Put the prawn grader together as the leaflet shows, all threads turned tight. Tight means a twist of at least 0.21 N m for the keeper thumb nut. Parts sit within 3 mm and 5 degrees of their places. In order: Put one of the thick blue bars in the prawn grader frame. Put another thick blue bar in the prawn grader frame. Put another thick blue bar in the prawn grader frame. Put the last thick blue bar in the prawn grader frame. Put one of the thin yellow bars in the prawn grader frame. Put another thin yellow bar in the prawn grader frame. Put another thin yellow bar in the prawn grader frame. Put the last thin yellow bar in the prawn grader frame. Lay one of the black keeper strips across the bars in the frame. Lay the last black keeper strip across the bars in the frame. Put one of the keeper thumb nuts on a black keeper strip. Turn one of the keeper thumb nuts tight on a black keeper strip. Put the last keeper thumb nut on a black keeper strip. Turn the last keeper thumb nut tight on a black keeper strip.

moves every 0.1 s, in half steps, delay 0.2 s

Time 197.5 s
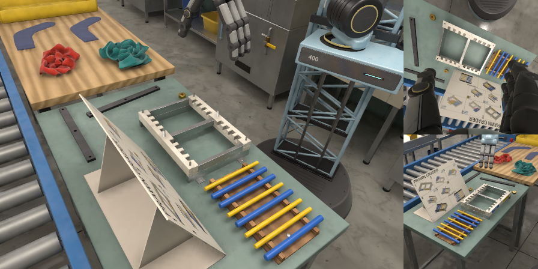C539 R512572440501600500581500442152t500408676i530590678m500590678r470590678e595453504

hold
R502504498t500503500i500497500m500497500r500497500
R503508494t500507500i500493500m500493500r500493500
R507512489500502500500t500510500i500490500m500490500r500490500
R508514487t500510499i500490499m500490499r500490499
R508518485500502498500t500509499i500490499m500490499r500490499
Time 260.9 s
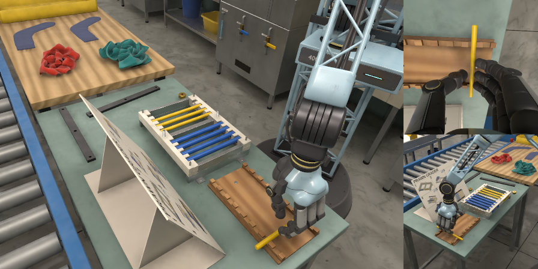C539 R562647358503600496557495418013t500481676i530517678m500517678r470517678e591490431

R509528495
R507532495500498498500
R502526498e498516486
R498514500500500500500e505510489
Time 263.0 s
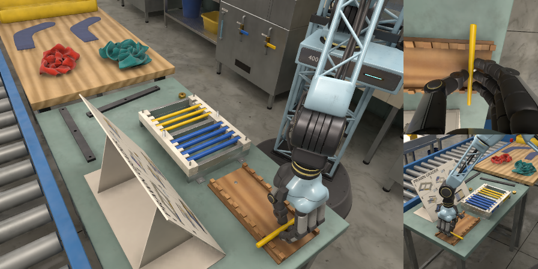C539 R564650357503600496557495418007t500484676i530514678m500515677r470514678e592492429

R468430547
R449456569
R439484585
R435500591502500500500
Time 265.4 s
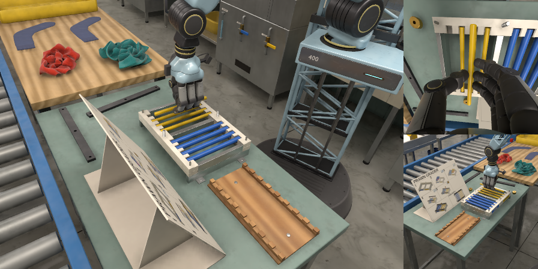C539 R492633459496600505557506418007t500484676i530514678m500515677r470514678e563475482

R488534518
R498524502
R500508500
hold
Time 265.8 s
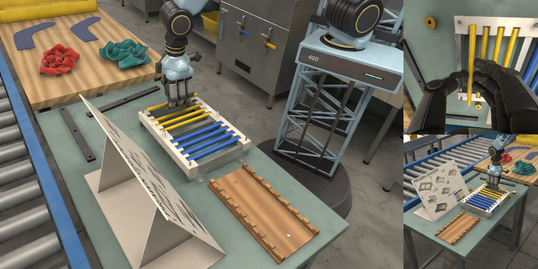C539 R485639468497600506557507418007t500484676i530514678m500515677r470514678e557479486

hold
R500504502500498500500
R501506504
R501510504500498502500
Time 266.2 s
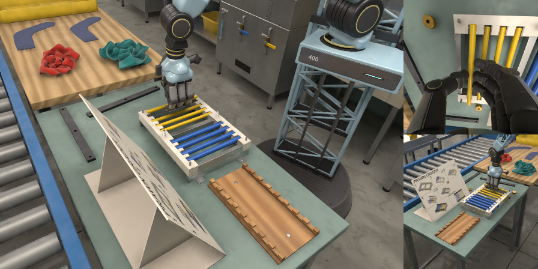C539 R485640468496600506557507418007t500484676i530514678m500515677r470514678e556480485

R500514500
R500514500
R500514500
hold
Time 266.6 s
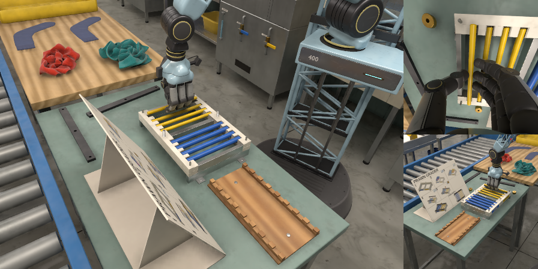C539 R485642469495600506558508419007t500484676i530514678m500515677r470514678e555481485

hold
Ri500494497m500497499
hold
Rt500507497i500495498m500498500r500495498
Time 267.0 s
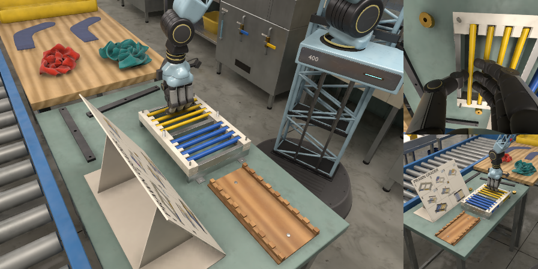C539 R485644469495600506558507419007t500484676i530514678m500514677r470514678e554482485

Rt500502499i500498500m500499500r500498499
Rt500499500i500500501m500501500r500501500
Ri500501500
Ri500502500m500502500r500501500
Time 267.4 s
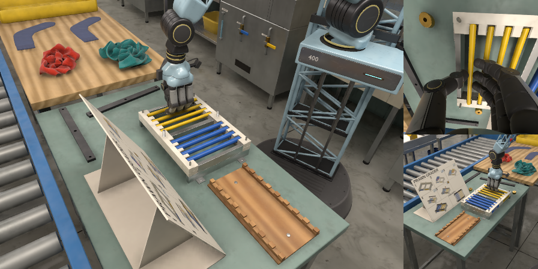C539 R485643469495600506558507419008t500483676i530514678m500514678r470514678e554481485

Rt500499500m500502500r500502500
Rt500498500i500503500m500503500r500503500
Ri500503500m500503500
R500500500i500503500m500503500r500503500
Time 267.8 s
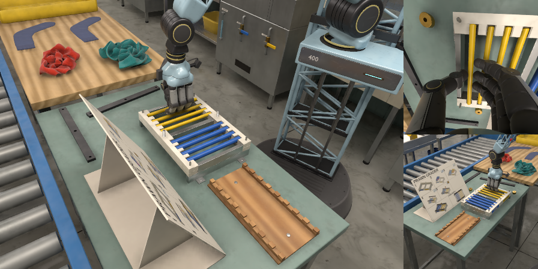C539 R485643469495600506558507419010t500482676i530515678m500515677r470515678e555481485

R500486500t500498500i500503501m500503501r500503501
R500468500i500503501m500503501r500503501
R493448511498500498500m500501501r500501501
R483440524496500497500i500499500m500499500
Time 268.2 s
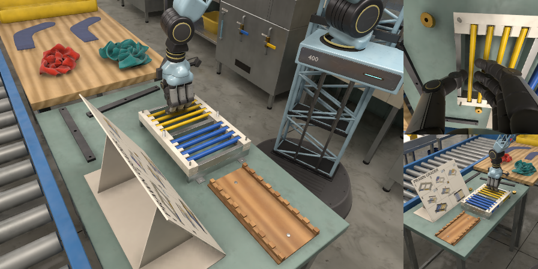C539 R485641469495600506558507419014t500481676i530517678m500518677r470518678e555481485

R466456549495502495500i500499500m500498500r500499500
R454478567493502495500
R452494567493502495500
R463498555496500497500
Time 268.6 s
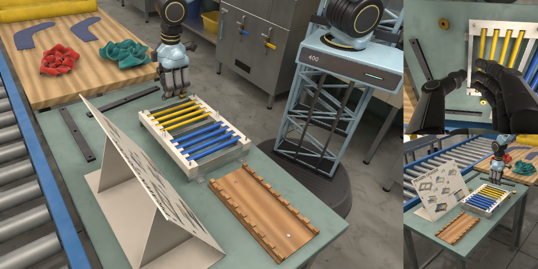C539 R480631476498600503557504418014t500480676i530517678m500518678r470518679e558476493

R480500529498500498500t500501500
hold
R500500500
hold
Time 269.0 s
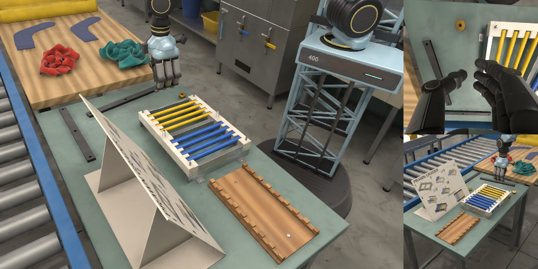C539 R474631485500600500557500418013t500480676i530517678m500517678r470518679e553479502

R500500500 B501500500
B510500500
B525500500
B539500500
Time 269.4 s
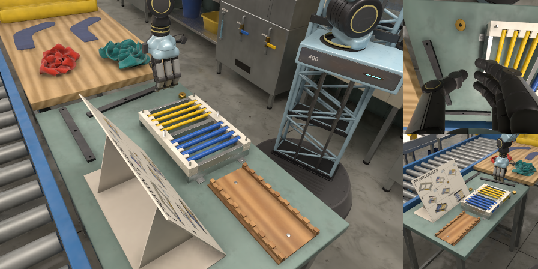C539 R474631485500600500557500418013t500481676i530517678m500517678r470518679e553479502

B546500500
B546500500
B537500501
B522500501
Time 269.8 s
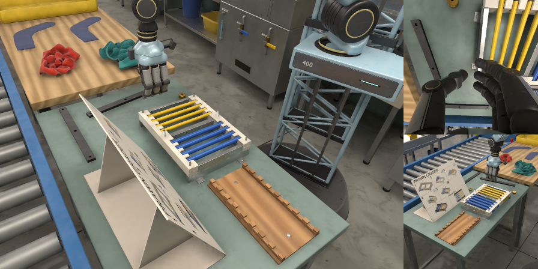C539 R464631471500600500557500418013t500481676i530517678m500517678r470518679e544479490

hold
hold
hold
hold
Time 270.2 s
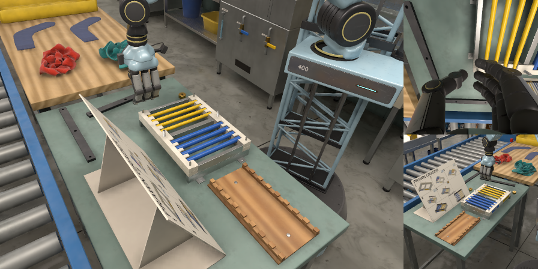C539 R459631465500600500557500418013t500481676i530517678m500517678r470518679e538479481

Rt500499500i500501500m500501500
Rt500489504i500516504m500511504r500516504
Rt500468508i500549506m500534507r500552505
Rt500447505i500580494m500557503r500580494
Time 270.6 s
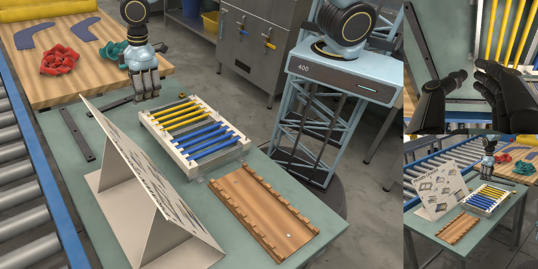C539 R459631465500600500557500418014t500480676i530518678m500518678r470518679e538479482

Rt500441497i500577483m500559496r500584477
Rt500457494i500551480m500541493r500555475
Rt500475494i500524486r500527483
Rt500485495i500515489r500512490
